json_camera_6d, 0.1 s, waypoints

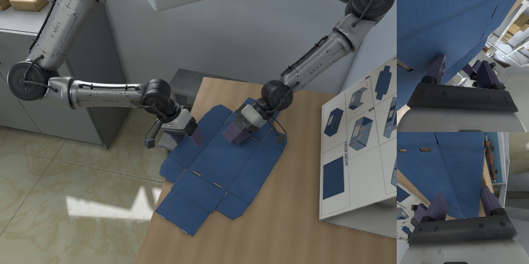R -29 19 897, 48 66 59, -74 -6 67, 71. L 104 14 886, -68 69 24, -42 -10 -90, 67. Camera 733, -4 -65 -76
{"right": {"position": [-0.029, 0.019, 0.897], "rotation": [-0.477, 0.752, -0.454, -0.738, -0.063, 0.671], "gripper": 0.071}, "left": {"position": [0.104, 0.014, 0.886], "rotation": [0.595, 0.717, -0.363, -0.424, -0.104, -0.900], "gripper": 0.067}}

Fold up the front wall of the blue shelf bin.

{"right": {"position": [-0.020, 0.008, 0.876], "rotation": [-0.474, 0.753, -0.456, -0.743, -0.064, 0.667], "gripper": 0.070}, "left": {"position": [0.104, 0.022, 0.894], "rotation": [0.594, 0.717, -0.364, -0.421, -0.109, -0.901], "gripper": 0.070}}
